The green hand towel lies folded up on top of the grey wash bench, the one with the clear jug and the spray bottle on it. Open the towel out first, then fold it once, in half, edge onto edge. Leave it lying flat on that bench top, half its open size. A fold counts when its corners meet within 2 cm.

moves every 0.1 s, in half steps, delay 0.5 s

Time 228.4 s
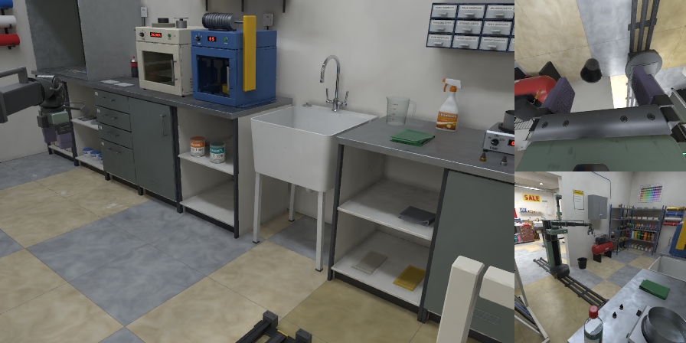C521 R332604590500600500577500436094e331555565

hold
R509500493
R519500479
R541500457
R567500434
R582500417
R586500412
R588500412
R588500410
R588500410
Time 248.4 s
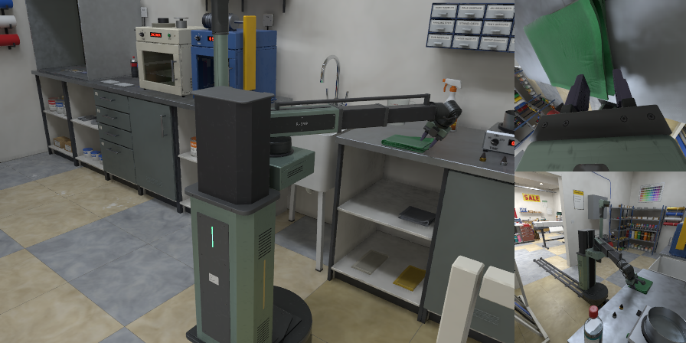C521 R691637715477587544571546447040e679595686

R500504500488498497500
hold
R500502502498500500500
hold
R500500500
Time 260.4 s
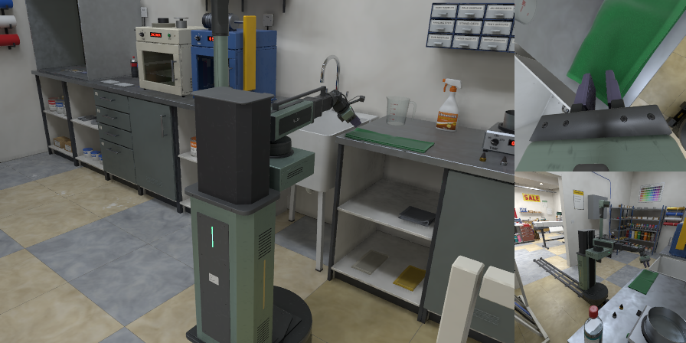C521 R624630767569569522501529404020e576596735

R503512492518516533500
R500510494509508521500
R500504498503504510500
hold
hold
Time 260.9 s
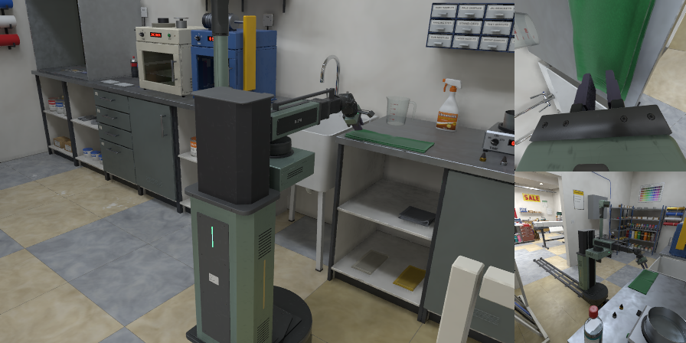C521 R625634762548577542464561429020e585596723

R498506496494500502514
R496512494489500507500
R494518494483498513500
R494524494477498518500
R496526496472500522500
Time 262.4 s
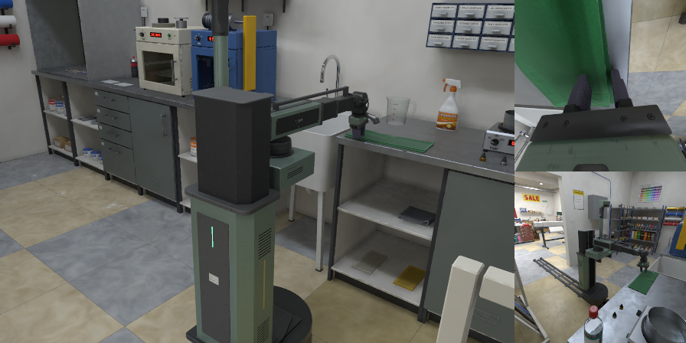C521 R624644759511599512437516424034e603596736

hold
R502500502500500500496
R506500504
R506500506
R506500506500500500496
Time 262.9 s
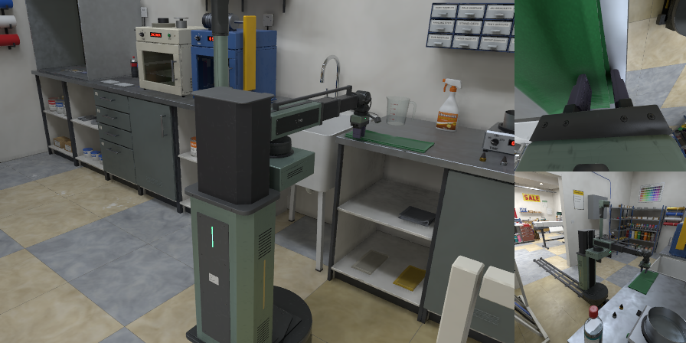C521 R624645759500600499436500423034e607596741

R506500506500500500496
R506500506
R506500506500500500496
R504500506
R502500504500500500496
hold
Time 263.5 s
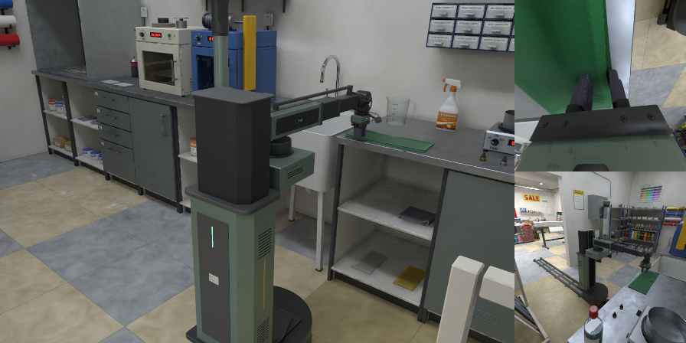C521 R625645760500600499436500423029e608596742

R500500500500500500496
hold
R500500500500500500496
hold
R500500500500500500497
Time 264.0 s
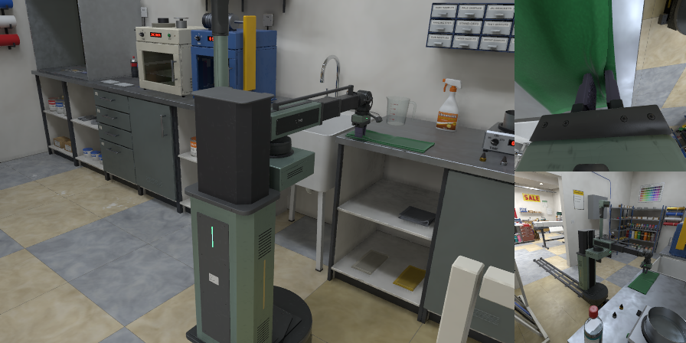C521 R626645762501600500436500423018e609596744

hold
R500500500500500500497
hold
R500500500502500498500
R500500500506500494500
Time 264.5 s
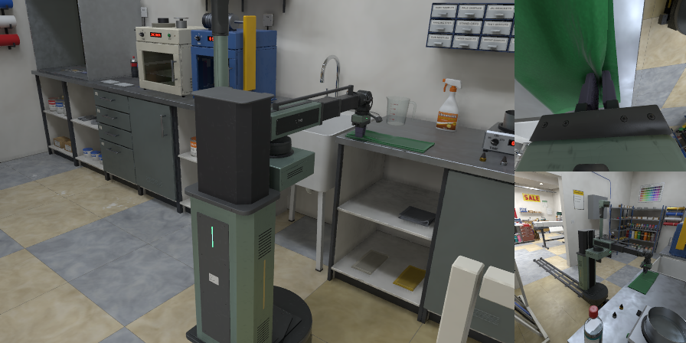C521 R626645762501600500436500423007e609596744

R502500500513500489500
R502496502519500485506
R502494504523500482500
R504490504525500480500
R504486504526500478500
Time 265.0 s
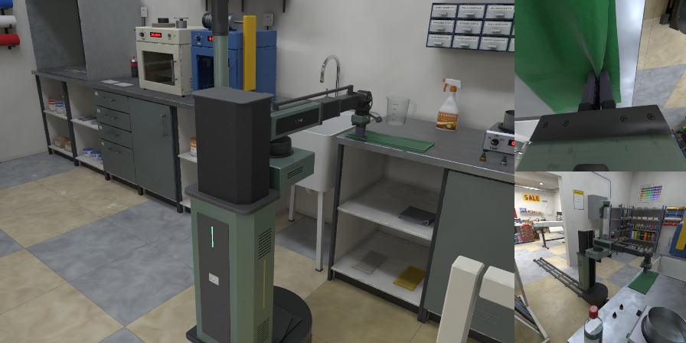C521 R626645762502600501436502423005e609596743

R504482504526500478500
R504480504525500480500
R506476504525500480500
R506474506523500480500
R506474506521500481500
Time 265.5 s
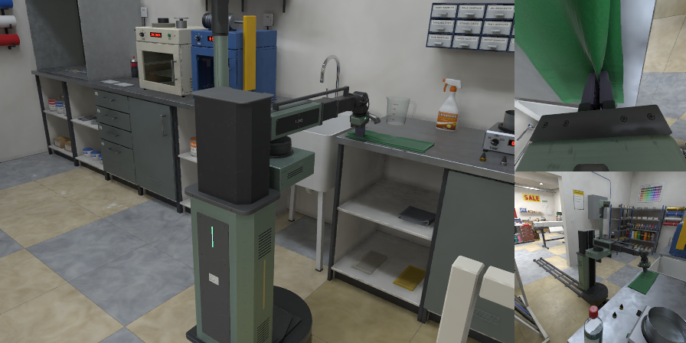C521 R627643763517596520438527426005e603596735

R506478506517500485500
R504484504513500491500
hold
hold
hold
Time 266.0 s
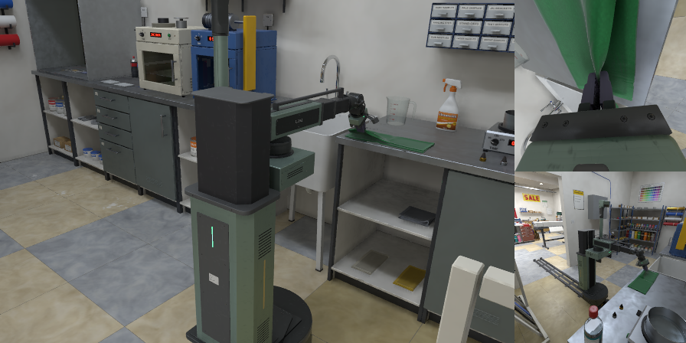C521 R628637764535584541446554435005e595596727

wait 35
R500494500504500496500
R502486502509500491500
R506476506517500485500
R511466513523500482500
R515458519525500480500
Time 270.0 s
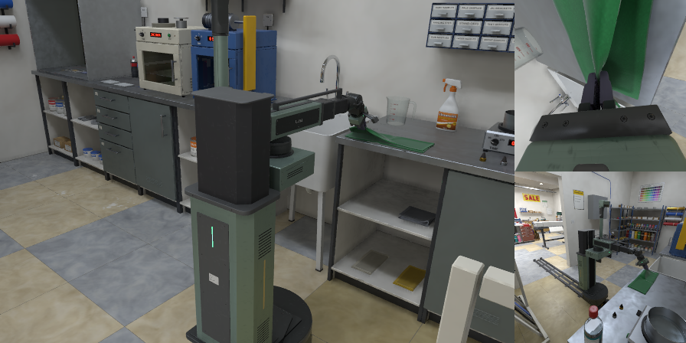C521 R629635765539579547449561440005e593596724

R520454525526500478500
R532450536528500476500
R541450549528500478500
R552460562521500481500
R559472572515500487500
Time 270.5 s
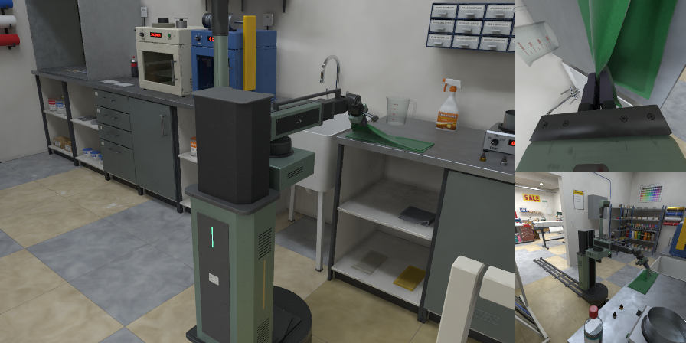C521 R630630767547569555456572447005e591596721

R563490577504500496500
R561510574496500504500
R555528568485500513500
R548542559479500519500
R539548547475500520500
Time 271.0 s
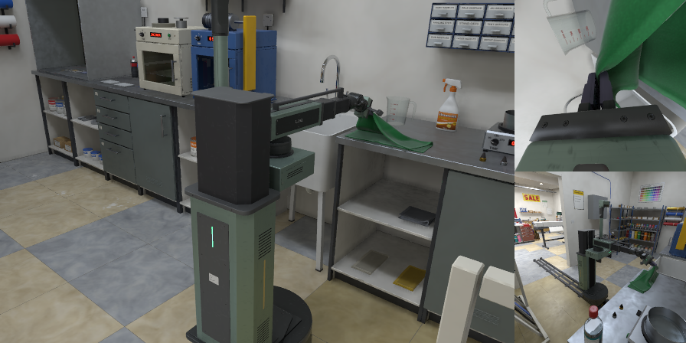C521 R641617780558544569472590467005e595596726

R530548536472500522500
R522546528472500524500
R517544521472500524500
R513540515472500522500
R511536513472500522500
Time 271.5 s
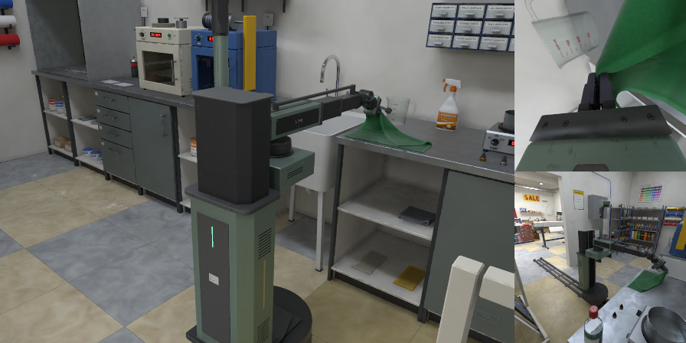C521 R656622797555553565466585459005e612596747

R507532509474500522500
R506528506477500520500
R504520504481500515500
R502512502487500509500
R500504500496500506500
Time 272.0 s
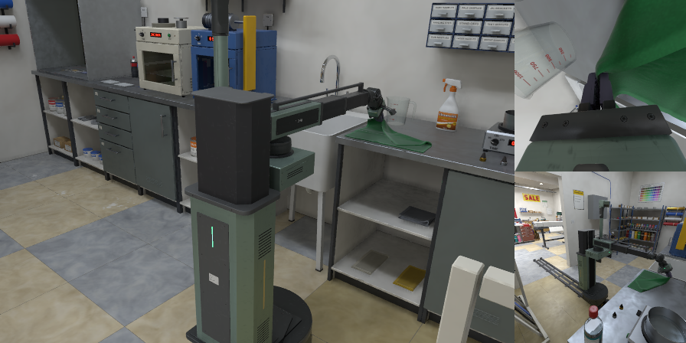C521 R662635805539580546449560439005e625596763

hold
hold
R500500500
hold
hold
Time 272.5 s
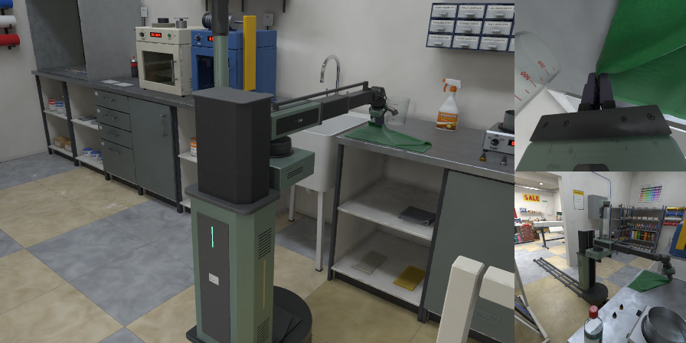C521 R663640806527591531442541430005e633596772

R500500500498500500515
hold
hold
hold
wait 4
R506496506504500498500
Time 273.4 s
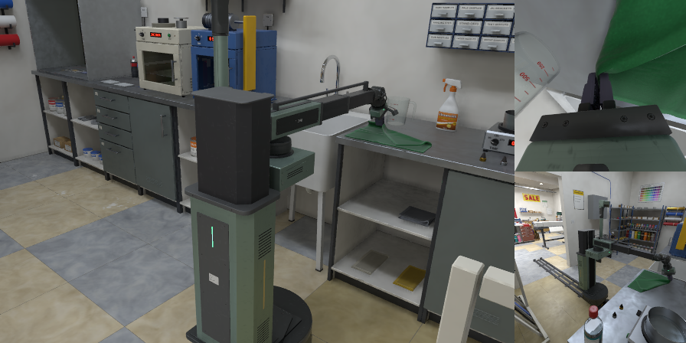C521 R663640806527591531441541430005e634596772

R515492517509500493500
R520480525519500483500
R520462525532500472500
R514450497536506468500
R505452452534518472500
R498464412523530480500
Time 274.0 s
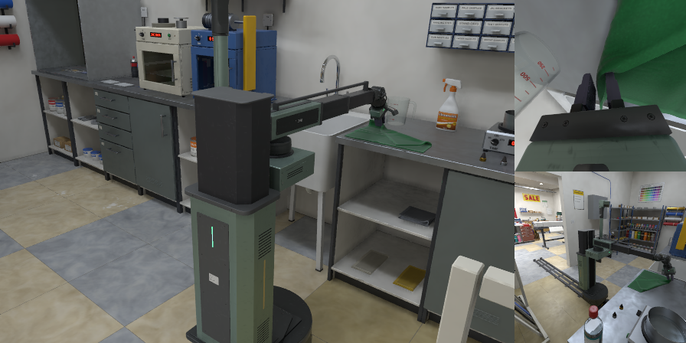C521 R663640806527591531441541430020e634596772

R494482385511538491500
R495494373504544498500
R495500367502546500500
R493504367500544504500
R493512367497546510500
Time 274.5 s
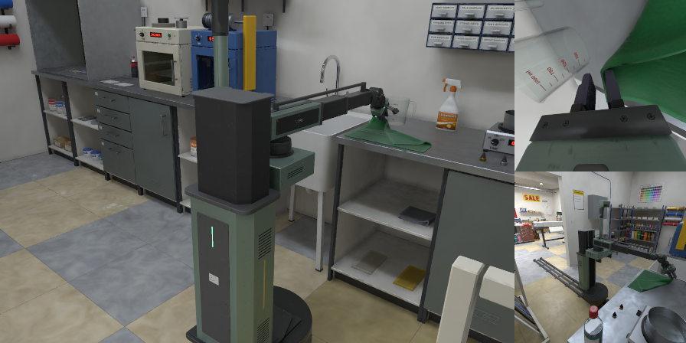C521 R668631806548572551450570448020e628596763

R497520369495546516500
R494526377494542522500
R495526397494536522500
R497520430497526518500
R499512460497514512500
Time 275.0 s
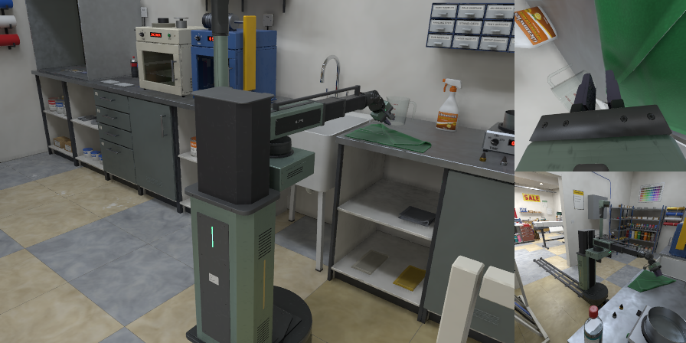C521 R666629776565567534439574471020e616596740

R499506484498506506500
hold
hold
hold
hold
